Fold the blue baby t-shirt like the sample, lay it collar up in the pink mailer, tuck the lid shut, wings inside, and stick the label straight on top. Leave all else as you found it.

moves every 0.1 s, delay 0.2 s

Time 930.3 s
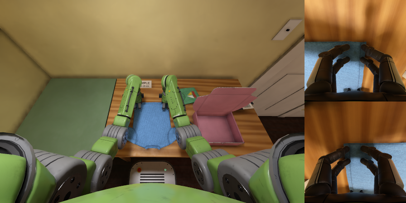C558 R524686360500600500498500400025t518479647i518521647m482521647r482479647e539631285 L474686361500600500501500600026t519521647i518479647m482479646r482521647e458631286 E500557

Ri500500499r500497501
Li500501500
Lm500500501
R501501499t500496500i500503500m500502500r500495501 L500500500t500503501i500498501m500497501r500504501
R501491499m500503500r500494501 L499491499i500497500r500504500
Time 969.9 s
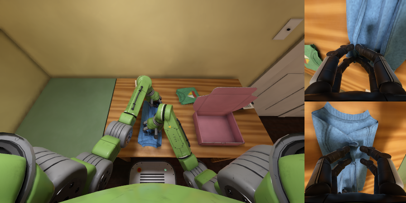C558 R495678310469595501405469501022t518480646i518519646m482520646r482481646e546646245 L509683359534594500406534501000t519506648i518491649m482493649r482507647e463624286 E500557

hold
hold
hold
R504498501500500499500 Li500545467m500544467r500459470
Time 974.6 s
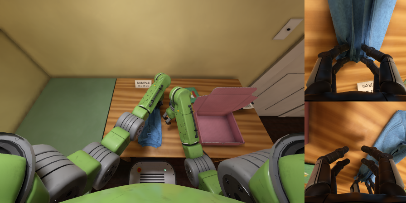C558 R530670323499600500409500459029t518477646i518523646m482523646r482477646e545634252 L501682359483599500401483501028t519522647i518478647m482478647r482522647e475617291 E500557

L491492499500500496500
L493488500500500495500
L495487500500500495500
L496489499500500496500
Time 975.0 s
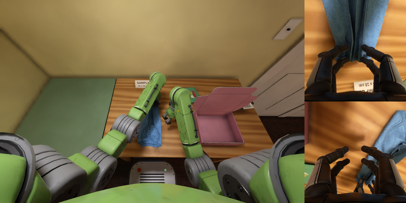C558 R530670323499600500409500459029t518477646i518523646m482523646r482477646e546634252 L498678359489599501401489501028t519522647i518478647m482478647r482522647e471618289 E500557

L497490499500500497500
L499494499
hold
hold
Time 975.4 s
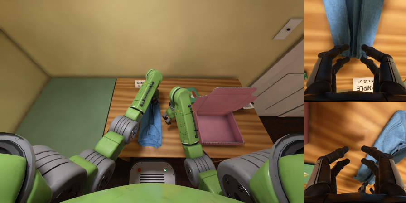C558 R530670323500600500409500459029t518477646i518523646m482523646r482477646e546634252 L497675359493600501400493501028t519522647i518478647m482478647r482522647e469617288 E500557

hold
R500499503500498500500t500499500i500501500 L497499500500503500500t500502500i500498500m500498500r500501500
R499499507500495500500 L494498500500507499500
R499499511500491500500e498494510 L492497500499511499500m500499500e497502500
R499499514500488500500e498492512 L491496500499515499500e495505500
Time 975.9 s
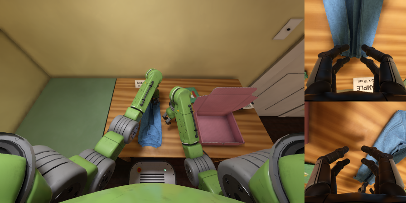C558 R530670324499600500410500457030t518477646i518523646m482523646r482477646e545634254 L496675359493600501400493504029t519523647i518477647m482477647r482522647e469617289 E500557

R499499516501488500500 L490497500500516499500e495504499
R498499516501488500500 L490498500500516499500
R498499515501488500500 L491497501499516499500
R498499514501488500500 L492497501499516499500
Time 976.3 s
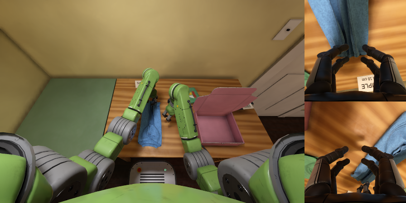C558 R530670331499600500418500442031t518476646i518523646m482523646r482477646e544632260 L493674360495600501404495526032t519524647i518476647m482477647r482523647e467620288 E500557

R498499515500488500500 L493497501500515499500
R498499515500487500500 L494498500500515499500
R498499514501487500500e497492513 L495498501499516499500e499502501
R497499513501488500500 L496499501499516499500
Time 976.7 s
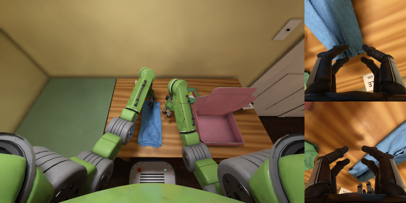C558 R529670339499600499433499426031t518476646i518523646m482523646r482477646e543630266 L489673361497600501414497551032t519524647i518476647m482477647r482523647e465620288 E500557

R497499514501488500500 L497499501499516498500
R497499513501488500500 L497499500500515498500
R496499513501489500500 L498499501500515499500
R495500513501489501500 L500500501500516499500
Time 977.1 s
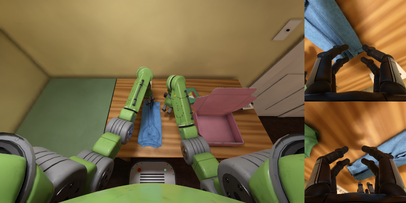C558 R528671345500600500448500415031t518476646i518523646m482523646r482477646e542627271 L488673361500600500429500570032t519524647i518476647m482477647r482523647e464621288 E500557

R494500513501489501500 L500500501501516499500
R493501513501490502500 L500500501501516499500
R491502512501490502500 L500500501501516499500
R489503512501490501500 L501500501501515498500
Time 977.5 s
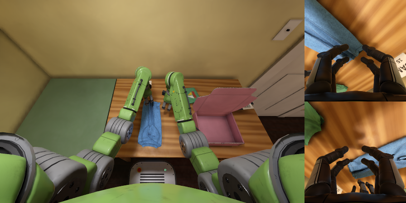C558 R525671351498600500462499407031t518476646i518523646m482523646r482477646e541626277 L488674362501600501448500585032t519524647i518476647m482477647r482523647e464622289 E500557

R488504512501490501500 L501501501501515498500
R487504512501489502500 L501502501501516499500
R486504512501489502500 L501502501500516499500
R485504512501490502500 L502502502500516499500
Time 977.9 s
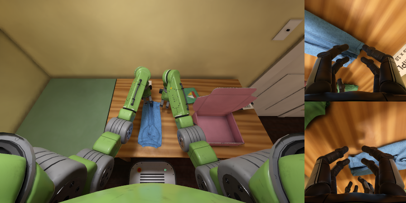C558 R520673357496600500477499403031t518476646i518523646m482523646r482477646e539625282 L489675363504600501470500595032t519524647i518476647m482477647r482523647e463623289 E500557

R485504511501490501500 L503502502501515499500
R485505510501490501500 L504503501501515499500
R487504508501492502500 L503502501501512499500
R491502506501494501500 L502501500500509499500
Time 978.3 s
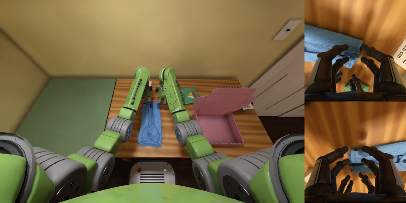C558 R515675362494600500491499400031t518476646i518523646m482523646r482477646e536623288 L490676364505600500490500599032t519524647i518476647m482477647r482523647e464623290 E500557

L501500499500505499500
R499499500
hold
hold
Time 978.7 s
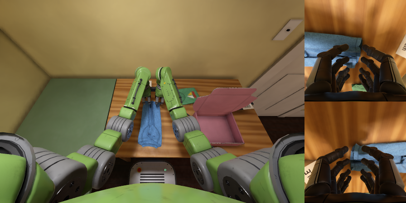C558 R511677364493600500498500400031t518476646i518523646m482523646r482477646e535622290 L491677364507600500501500600032t519524647i518476647m482477647r482523647e464623291 E500557

hold
R498503498500500501500t500498500i500503500m500503500r500497500 L499503500t500499500i500501500
R496507498 L498506501
R494510498t500498500i500502500 L497510502
R493512498501500501500 L497513503501500499500
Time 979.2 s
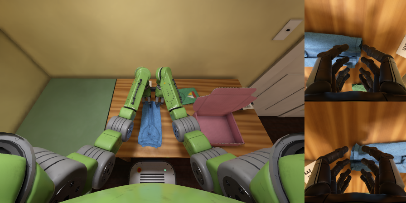C558 R511678364492600500498500400034t518475646i518525646m482525646r482475646e535623290 L490678365507600500501500600031t519523647i518477647m482477647r482523647e464624291 E500557

R495515497 L498515502
R498515498 L498514500500500499500
R499512499 L499511499
R500508499 L500508499
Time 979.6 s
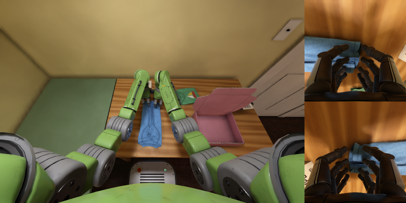C558 R508685364492600500498500400036t518474646i518526646m482526646r482474646e535625289 L489684366508600500501500600030t519523647i518477647m482477647r482523647e463625292 E500557

R500504499 L500504500
L500502499
Ri500500501m500500501
hold
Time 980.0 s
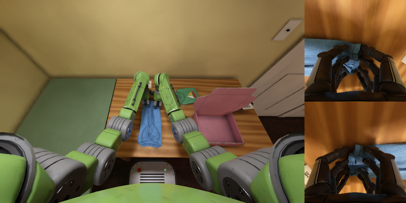C558 R508686364492600501498501400036t518474646i518526646m482526646r482474646e534625289 L489686367508600500501500600030t519523647i518477646m482477647r482523647e463625293 E500557

Rt500502501i500499501m500498501r500502501 Lt500497500i500502501m500503500r500496500
R501502497t500504500i500496500m500495500r500504500 L500502498t500495500i500504500m500505500r500494499
R501502496t500505500m500494500 L500502496t500495500i500505500m500505500
R501502496t500506500i500496501m500494500r500505500 L500502496t500495500i500505500m500505500r500494500
R500502496t500505500i500496501m500494500r500505500 L500502496t500495500i500504500m500505500r500495500
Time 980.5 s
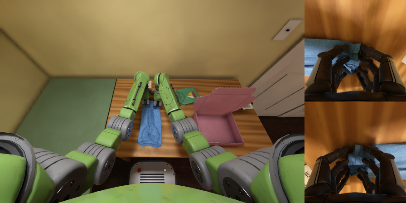C558 R508686363491600500498500400030t518478647i518523646m482523647r482477646e535625289 L489686366508600500501500600023t519519647i518479646m482480647r482518647e463625292 E500557

R500502497t500505500i500496501m500494500 Lt500495500i500504501m500505500r500495500
R501502496t500505500i500496500m500494500r500505500 L500502497t500495500i500504501m500505500r500495500
R501502496t500505500i500496500m500494500r500505500 L500502496t500495500i500504501m500506500r500495500
R500502496t500505500i500496500m500494500r500505500 L500502496t500495500i500504500m500506500r500495500
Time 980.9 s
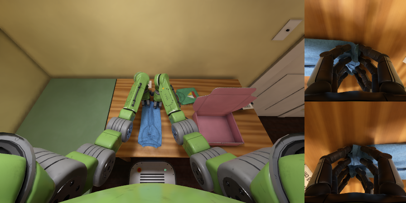C558 R508686363492600501498500400020t518483647i518519646m482518647r482481646e535626288 L489686366508600500501500600015t519514647i518483646m482485647r482514647e463626292 E500557

R500502497t500505500i500496501m500494500r500505500 L500502496t500494500i500505500m500506500r500495500
R501502497t500505500m500494500r500505500 L500502496t500494500m500506500r500494500
R501502496t500505500i500497501m500494500r500505500 L500502496t500493499i500504500m500506499
R501502495t500505500i500496501m500494500r500505500 L501502496t500498499i500505500m500507499r500493499
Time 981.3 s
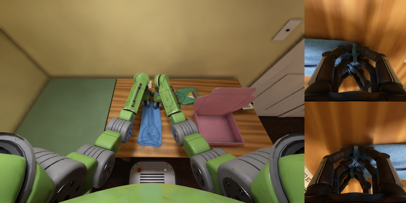C558 R508686361491600501498500400008t518490647i518514646m482511647r482487647e535627287 L489686364508600500501500600005t519509648i518488646m482490648r482509647e463626290 E500557

R501502495t500506500i500496501m500493500r500506500 L501502495m500508499r500492499
R501502496t500506499i500496500m500493499r500507499 Li500501500m500506499r500496499
Rt500507499i500495500m500492499r500508499 L500503496t500485493i500515493m500518490r500481490
Rt500503499i500494500m500496498r500504498 Lt500474486i500528483m500532479r500466478
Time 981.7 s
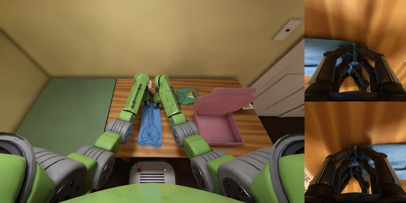C558 R508686360491600501498501400001t518493648i518510647m482507648r482489648e535627285 L489686363508600500501500600004t519510648i518489647m482491649r482509649e463627289 E500557

Rt500508496i500492497m500489495r500512495 L500502498t500467480i500538474m500542468r500457467
Rt500520489i500476487m500472484r500529484
Rt500530481i500464475m500460472r500541473
Rt500532479i500460472m500457468r500544469 Lm500541469r500458469
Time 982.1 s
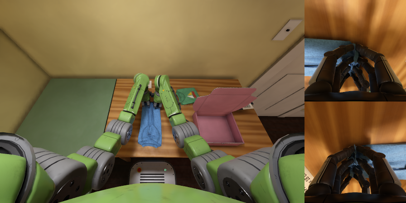C558 R508686360491600501498501400000t519494648i518509647m482506648r482489648e535627285 L489686363508600500501500600001t519507647i518490646m482492648r482508648e462627289 E500557

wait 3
R500496496500500500500 L500495496501500500500
R500489494501500500500 L500488494502500500500
R500480491503500500500 L500480491503500500500
R500474488504500500500 L500474488504500500500
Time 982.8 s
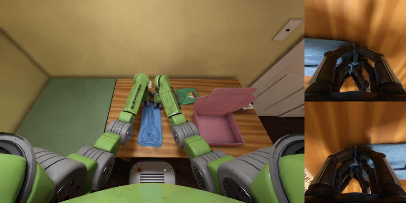C558 R508685359491600501498501400000t519494648i518509646m482505648r482490648e535628283 L489685362508600501501499600001t519507647i518490646m482492648r482508648e462628287 E500557

R500474485505500500500 L499473485505500500500
R500476483505500500500 L499476483505500500500
R499478480505500500500r500544469 L499479480505501500500
R499480478504501500500 L500481477504501500500
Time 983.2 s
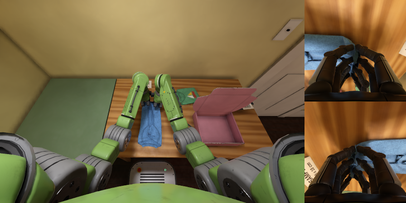C558 R508675354491599508498508400000t519494648i518509646m482505648r482490648e537629276 L489675357509599508501492600001t519507647i518490646m482492648r482508648e461629279 E500557

R499483476504501500500 L500483475504501500500
R499485475505500500500 L499485474505501500500
R499488474505500499500 L499487472505500500500
R499490473504501499500 L499490471504500500500m500541470e494508475
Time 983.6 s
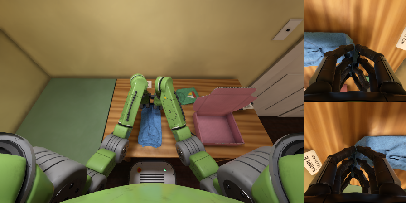C558 R508666343491598517497517401000t519494648i518509646m482505648r482489648e539630265 L488666346509598517503483599001t519507647i518490646m482492647r482508648e458631268 E500557

R499492472504501500500 L499493471504501500500
R499495473504501500500 L499495472504501500500
R499497478503500500500 L499496477503501500500
R499499483502500500500 L500498483502500500500
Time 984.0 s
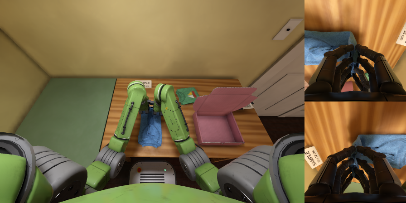C558 R507661334492597524496523403000t519494648i518509646m482505648r482489648e543632254 L488662336509597523503477597001t519507647i518491645m482492647r482508648e454634256 E500557

R499499491 L500500491501500500500t499469480
R500500497
hold
hold
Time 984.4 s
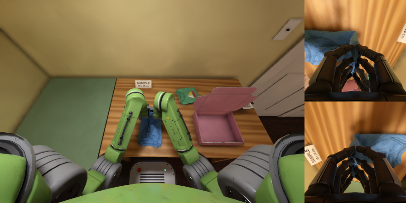C558 R507661328492596526496526404000t519494648i518509646m482505648r482489648e544633250 L488661330510596526504474596000t519507647i518491645m482492647r482508648e453635252 E500557

L500499499
hold
L501499498
hold
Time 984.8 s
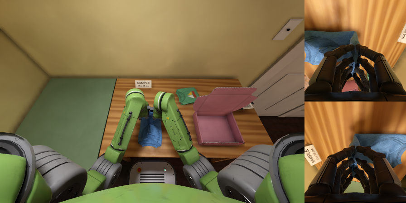C558 R507661328492596526496526403000t519494648i518509646m482505648r482489648e544633250 L488661330510596526504474596000t519507647i518491645m482492647r482508648e453634251 E500557

L501499499
hold
hold
R500499499
hold
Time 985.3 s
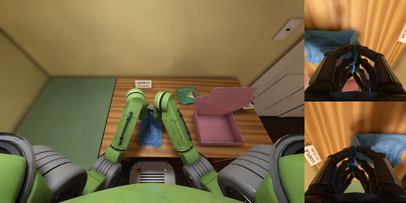C558 R507661328492596526496526403000t519494648i518509646m482505648r482489648e544633250 L488661330510596526504474596000t519507647i518491645m482492647r482508648e453634252 E500557

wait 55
R500500493501500500500 L500500493501500500500
R499500486503501500500 L499500486502500500500
R499501479504501500500 L499501478504501500500
R499501475504500500500 L499502473505501500500
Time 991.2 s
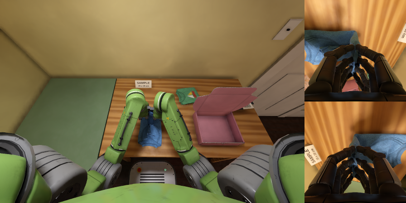C558 R507661325492596528496527404000t519494648i518509646m482505647r482489648e546633246 L488661327510596527504473596000t519507647i518491645m482492647r482508648e451635248 E500557

R499503473504500500500 L499504471504501500500
R499505473503501500500 L499505472
R499509474502501500500 L499508473502500500500
R499511475 L499511474
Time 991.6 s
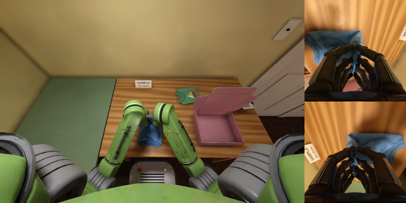C557 R506663315493594533495533406000t519494648i518509646m482505647r482489648e552635237 L487662317510594532505467594000t519507647i518491645m482492647r482508648e445636237 E500557

R499513476501500500500 L499513475501501500500
R499515478 L499515477
R499518480 L499518479
R499519483499501500500 L499520482
